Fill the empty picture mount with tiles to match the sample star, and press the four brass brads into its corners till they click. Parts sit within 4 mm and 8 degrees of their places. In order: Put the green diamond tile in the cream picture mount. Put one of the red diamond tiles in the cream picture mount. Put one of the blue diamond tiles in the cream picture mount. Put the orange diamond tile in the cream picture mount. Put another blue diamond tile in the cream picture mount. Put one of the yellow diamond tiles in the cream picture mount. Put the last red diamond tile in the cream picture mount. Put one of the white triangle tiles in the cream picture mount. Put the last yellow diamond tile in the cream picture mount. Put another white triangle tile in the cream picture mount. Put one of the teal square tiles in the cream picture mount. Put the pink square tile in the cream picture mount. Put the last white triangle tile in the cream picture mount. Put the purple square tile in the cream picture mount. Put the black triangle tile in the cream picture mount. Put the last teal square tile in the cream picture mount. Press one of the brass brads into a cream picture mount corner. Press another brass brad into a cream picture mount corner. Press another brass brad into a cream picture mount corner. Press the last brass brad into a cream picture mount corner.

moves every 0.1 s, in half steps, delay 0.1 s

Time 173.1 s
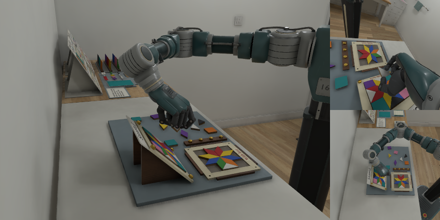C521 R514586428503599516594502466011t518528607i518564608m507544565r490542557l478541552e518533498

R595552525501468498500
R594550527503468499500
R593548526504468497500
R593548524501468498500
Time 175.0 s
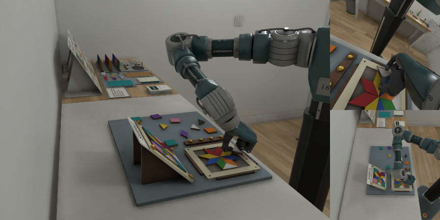C521 R561610441495598518597500525011t518528607i518564608m507544565r490542557l478541552e517538494

R508504489507490499500
R505506491506492501500
R504508497
R502506501
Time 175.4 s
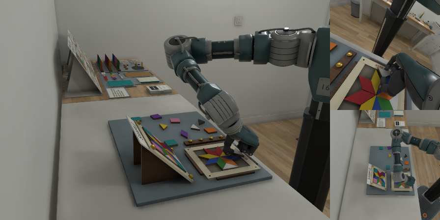C521 R561611439495598521595499530011t518528607i518564608m507544565r490542557l478541552e516540489

R500502500
R496500498
R496500498
R498502499
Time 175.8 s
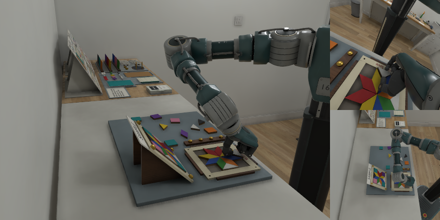C521 R560612439494598521595499530011t518528607i518564608m507544565r490542557l478541552e516540489

Rt498502498
R502504501
R502504501
hold
